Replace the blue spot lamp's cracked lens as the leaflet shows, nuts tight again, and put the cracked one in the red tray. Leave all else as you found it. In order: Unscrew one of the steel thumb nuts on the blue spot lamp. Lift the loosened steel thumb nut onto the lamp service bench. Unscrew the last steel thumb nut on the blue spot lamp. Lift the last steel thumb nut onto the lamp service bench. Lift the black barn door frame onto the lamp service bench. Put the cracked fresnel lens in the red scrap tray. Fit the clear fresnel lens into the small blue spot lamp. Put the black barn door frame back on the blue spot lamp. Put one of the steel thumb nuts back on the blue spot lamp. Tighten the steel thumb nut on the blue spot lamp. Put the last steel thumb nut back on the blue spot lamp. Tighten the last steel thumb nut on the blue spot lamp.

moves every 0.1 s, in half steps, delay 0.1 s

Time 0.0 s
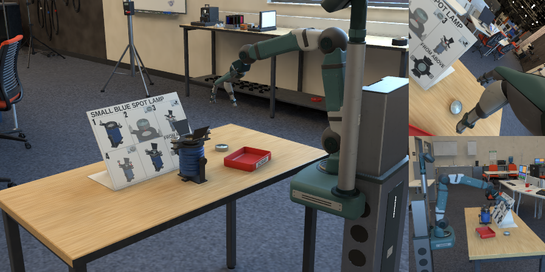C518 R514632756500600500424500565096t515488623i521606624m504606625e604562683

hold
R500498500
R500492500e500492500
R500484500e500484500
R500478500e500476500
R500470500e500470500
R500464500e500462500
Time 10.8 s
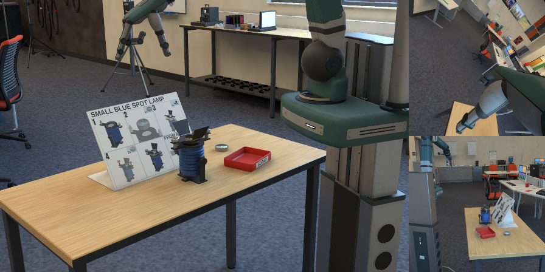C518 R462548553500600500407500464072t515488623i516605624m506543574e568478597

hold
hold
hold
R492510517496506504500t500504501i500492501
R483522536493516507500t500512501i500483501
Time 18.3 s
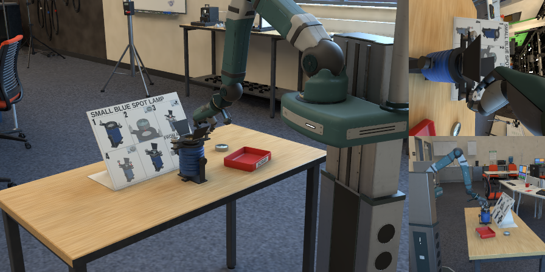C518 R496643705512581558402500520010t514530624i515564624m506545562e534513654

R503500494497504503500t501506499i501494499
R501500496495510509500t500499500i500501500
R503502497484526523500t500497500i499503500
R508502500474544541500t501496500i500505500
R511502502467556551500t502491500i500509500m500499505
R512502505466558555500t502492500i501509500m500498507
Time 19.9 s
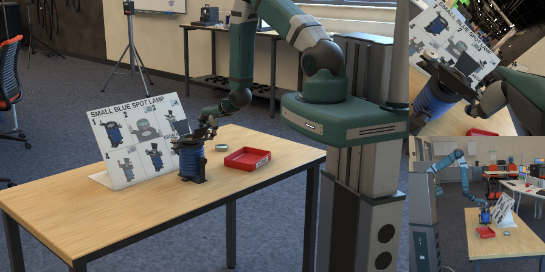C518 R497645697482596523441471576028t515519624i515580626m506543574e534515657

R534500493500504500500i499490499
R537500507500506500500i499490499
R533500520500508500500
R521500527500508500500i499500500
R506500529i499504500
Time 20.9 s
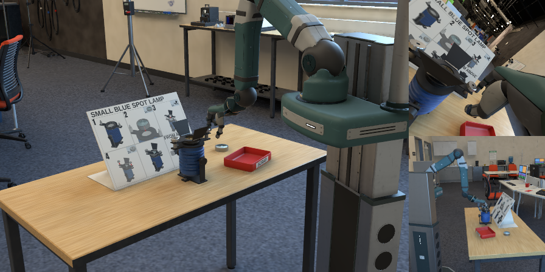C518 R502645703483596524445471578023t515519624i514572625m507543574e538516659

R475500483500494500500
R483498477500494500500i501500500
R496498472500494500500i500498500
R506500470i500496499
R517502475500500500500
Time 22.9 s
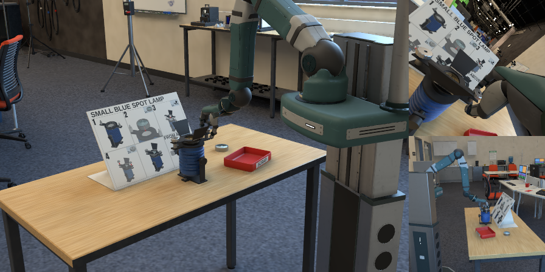C518 R497645701482596523442471576027t515520624i514579626m507543574e535516657

R516500474i501494499
R526500480500502500500i501491499
R532500491500506500500i500490499
R536500505500508500500i499490499
R533502520500508500500i498493499
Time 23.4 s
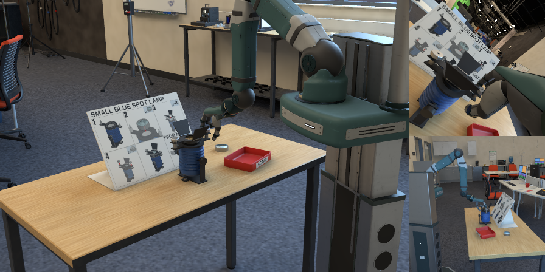C518 R501644695482596524442470576024t515519624i518573625m507543574e536515657

R523500529499508501500i498499500
R507500531497506500500i498501500
R496500531500504500500i498504500
R484500526500500500500i498507501
R477500519500498500500i499507501
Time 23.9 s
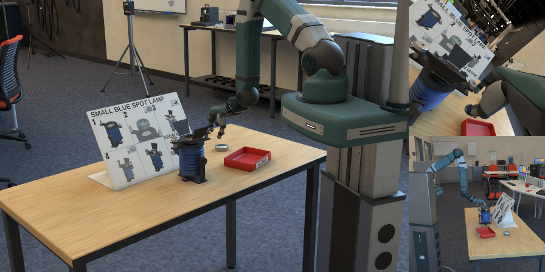C518 R504644701483596524446471579021t515519624i515567624m507543574e538515659

R471500508500496500500i499508501
R470500497500494500500i499507501
R479500497i500504500
R489500503i501500500
Ri501498500
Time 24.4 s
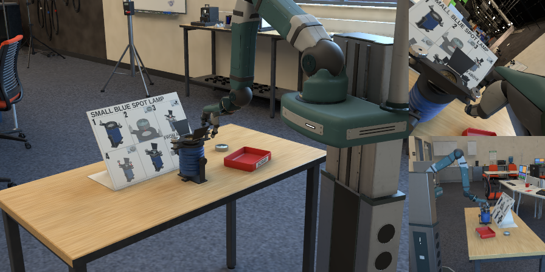C518 R498644703482596524444471577026t515519624i514577625m507543574e536516658

R499500501
Ri501498500
R500500500
hold
R501500496i500499500
R502500489500498500500
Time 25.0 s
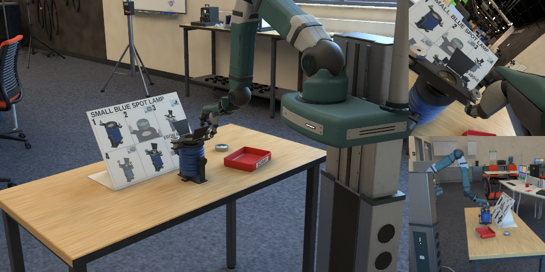C518 R497644704482596524444471577025t515519624i515575625m507543574e536516658

R498500482
R495500479500496500500
R497500473500496500500
R504500469500496500500i500495500
R517500472i501493499
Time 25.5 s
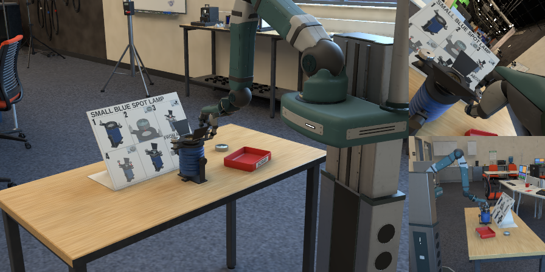C518 R497644700482596523442471576027t515519624i515579626m507543574e535515657

R526498480500502500500i500491499
R534500493500504500500i500490499
R536500505500506500500i498492499
R531500520499508499500i498497499
R518500527497508500500i498501500
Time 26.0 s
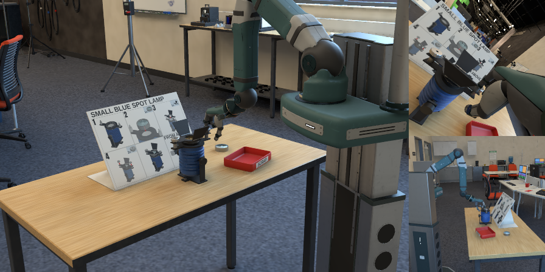C518 R502644695483595524442470576022t515519624i516569625m507543574e536515657

R506500529500506500500i499504500
R496500531i499506501
R484500526i500507501
R475502518500498500500i500508501
R471500506500496500500i500507501
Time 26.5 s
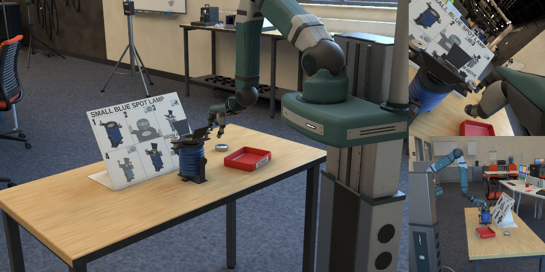C518 R503644703483596524446471579023t515519624i515571625m507543574e538515659

R470500494500494500500i501505501
R475500483500494500500
R483500477500494500500i501500500
R495498473i500498500
R504498471500496500500i500497500
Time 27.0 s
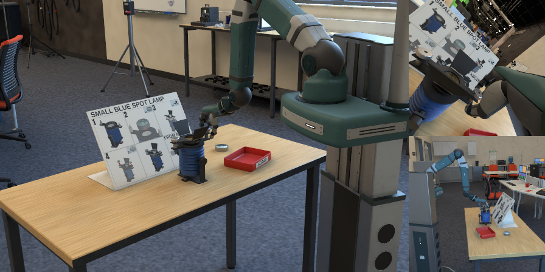C518 R497644701482596523442471576027t515519624i515579626m507543574e535515657

R517500475500500500500i500495500
R526500480i500493499
R532502491500504500500i499491499
R536502505500508500500i498490499
R533500520i497492499
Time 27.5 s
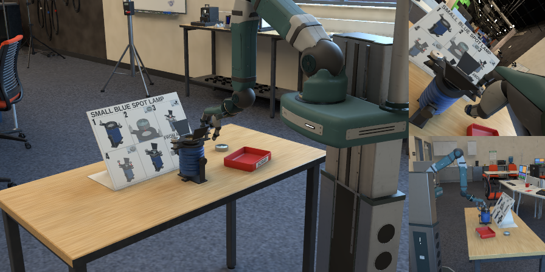C518 R501644695482595524442470576025t515519624i518574626m507543574e536514657

R524500530497508500500
R507500534499506501500i498502500
R496500531500504500500i498503500
R484500526i498507500
R475500521500498500500i499509501
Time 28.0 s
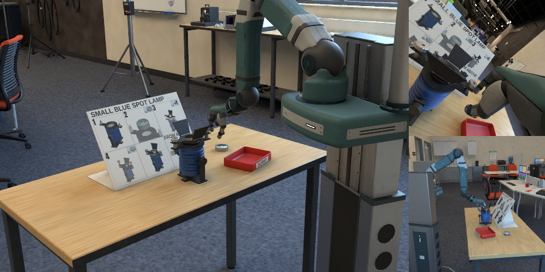C518 R504644702483596524446471579021t515519624i515567624m507543574e538515659

R471500508500496500500i499509501
R470500497500494500500i500507501
R475500483500492500500
R485500475500494500500i501500500
R496500472500494500500i501497500
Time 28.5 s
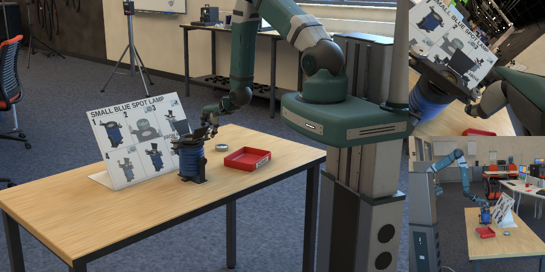C518 R497644702482596523442471576027t515520624i514579626m507543574e535515657

R506500470i501495500
R516500474i501494500
R526500480500502500500i500492499
R532500494500506500500i499490499
R536500505500508500500i499491499
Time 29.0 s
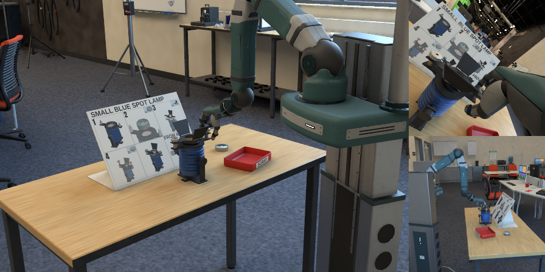C518 R499644695482596523441471575027t515519624i517579626m507543574e535514656

R532500521500508500500i497494499
R520500529500508500500i498500500
R506500529i499502500
R496500531500504500500i499505501
R484500526i499506501
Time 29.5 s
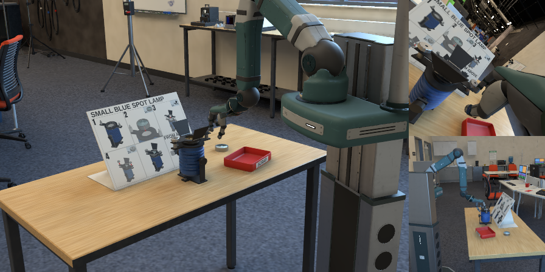C518 R505644700483596524445470578021t515519624i515568624m507543574e538514659

R475500518500498500500i499508501
R471500506499496499500i500508500
R472500498499494499500i501506500
R479500500
R487500502
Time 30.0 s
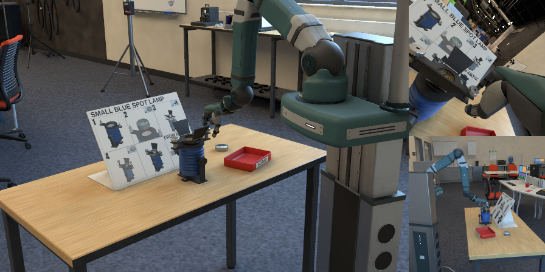C518 R499644703483596523444471578026t515520624i514577625m507543574e537515658

R494500503i500498500
R499500501i500497500
R501500501
hold
R501500501499504504500
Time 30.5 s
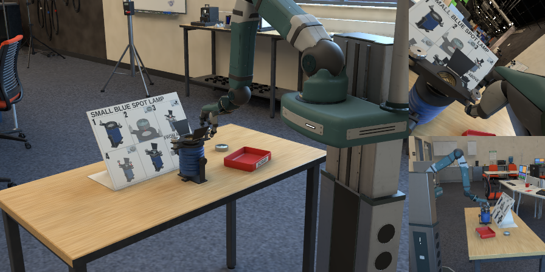C518 R498644704483596523443471577025t515519624i515574625m507543574e536515658

R503498503485520519500
R504496504469538534500
R505496507458552546500
R506498508456558552500t500504500i500496500
R507498507458556549500i500497500
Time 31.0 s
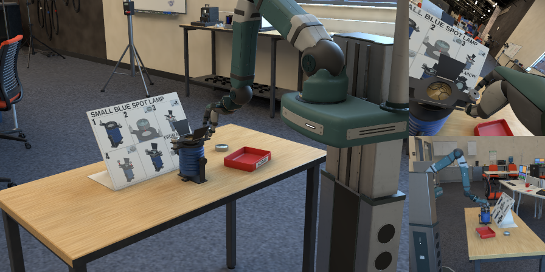C518 R498643704465593511471478593025t515519624i515574625m507543574e538515659

R506498505465548541500i500496500
R503498503480526522500t500504500i500496500
R501500501492506503500i500496500
R500498500500496494500t500503500i500496500
R500498500501494493500t500503500i500496500
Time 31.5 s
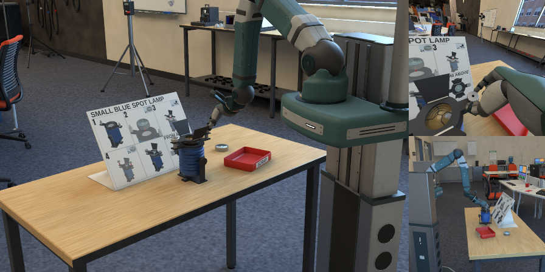C518 R497643705443582503506500600017t515524624i515569625m507543574e539515660

R500500500498496493500t500504500i500496500
R499500501499492489500i500496500
R494498503503474473500t500502499i500497499
R490496505505454453500t500508498i501491498m500500498
R487496502512436443500t501515496i502486496m500500497
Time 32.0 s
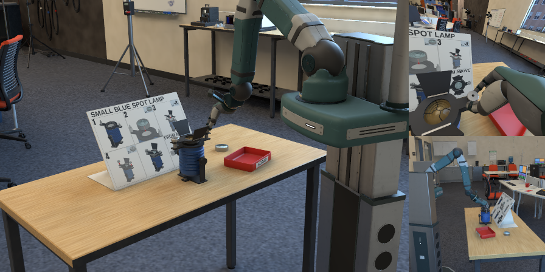C518 R497643705454589499495499600013t515526624i515566626m507543574e539513658

R487496499520424440500t501517495i502485495m500500497
R488496495529416442500t501517495i503484495m500500497
R491498492537410447500m500500497
R494500489547412454500m500500497
R495502487554416462500t500516496m500500497
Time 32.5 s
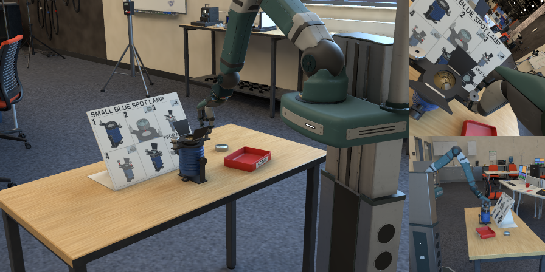C518 R497643705506600507431499572011t516528624i516564625m507544570e538510654

R499504486558428469500
R501504487556442478500t500512497i501487496m500500498
R502504491538464486500t500504499i500496499m500500501
Rt500499500i500501500
R501498501483514506500t500496500i501503500
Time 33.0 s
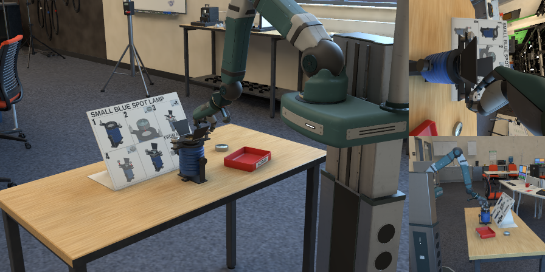C518 R497643705512580558402500520011t516528624i516566625m507544567e534513654

R499496507460538515500
R499494510447554522500
R501494511446566527500t500500499
R502496510451572533500t499500500i500501500m500500502
R505498510458576537500i499501500m500500503
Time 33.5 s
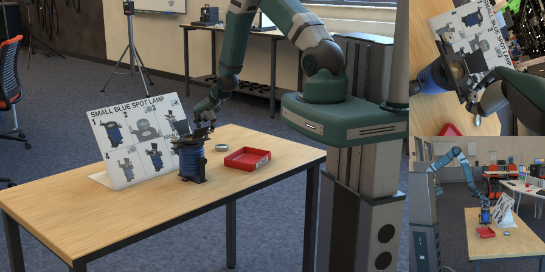C518 R497642705512598517420499560016t516525624i517568625m507544568e538510654

R507500507465578544500t500499501m500500504
R510500504471580549500i499501500m500500504
R511502502478574553500t500499500
R513502501484568556500
R513504498491558557500m499500501
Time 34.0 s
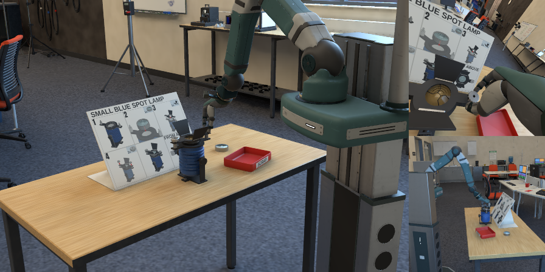C518 R497642705474596493473499596017t515524624i516569625m507543573e540510656

R511506497498546552500t500505500i500495500
R507504498500524530500t500504500
R500500500500506506500t500504500m500500501
R499500501500496494500t500499500
R499500501501494493500t501506499i501494499m500500499
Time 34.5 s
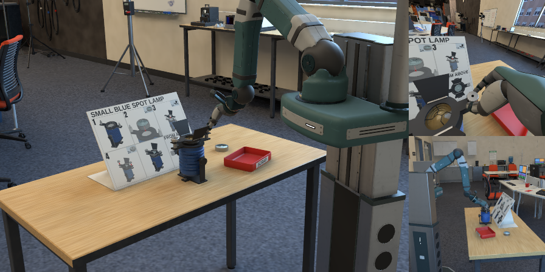C518 R498642705443582503506500600014t515526624i516566626m506543574e539515659

R499500501500496494500t501513497i501488497m500500497
R497500500500492492500t502518495i502484495
R494496500502474472500m500500497
R490496502505454453500t502517495i503483494m500500497
R487496502512436443500m500500497
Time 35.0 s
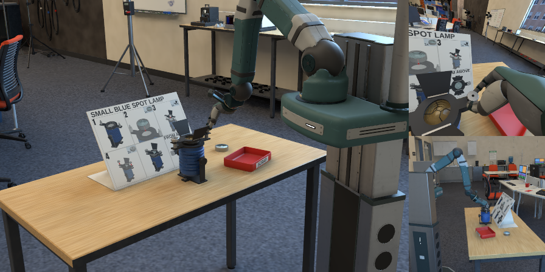C518 R497642705454589498495499600011t515528624i515565625m506543571e539513658

R489496501520424440500t500514497i502486496m500500497
R488496495529414442500t499509498i501492498m500500497
R490498491537412447500t498507499i500494499m500500497
R494502489547412454500i500493498m500500497
R495504487555416461500i501491497m500500497
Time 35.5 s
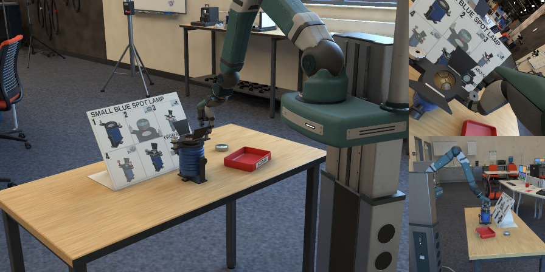C518 R497642705506600507431499572011t517529624i516565625m506543567e538509654

R498504487558428469500t499509498i502489497m500501498
R501506487556442478500t499510497i502487496m500501498
R502504491535468489500t499512496i502486496
R503500497513488495500t500514496i502484495m500501499
R501500499t500515496i503482495
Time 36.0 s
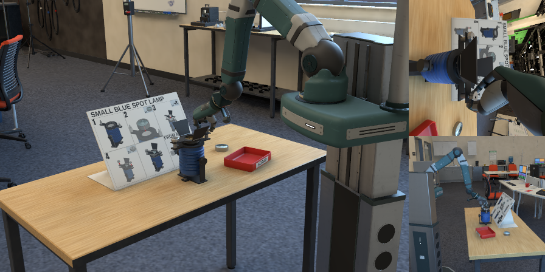C518 R497643704512581557402500521010t515530624i515565625m506544563e534513654

hold
Rt500511497i502487496
R501500499503498500500t500504499i500496499
R501500499501500501500t500499500i500501500
R500498503480516507500t500497500i500503500
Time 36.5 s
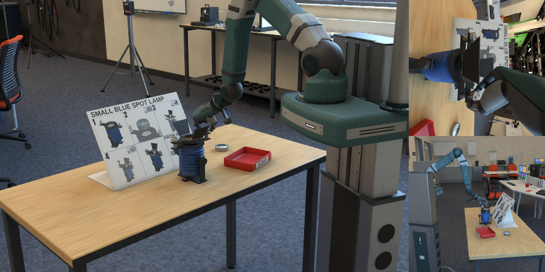C518 R497643704512580559402500520012t516529624i515566626m506545562e534513654

R499496507458538513500t500496500i500503500
R501494511449554521500
R501494511446564527500
R502496510451572533500m500499501
R505496510456578539500t500499500m500499504
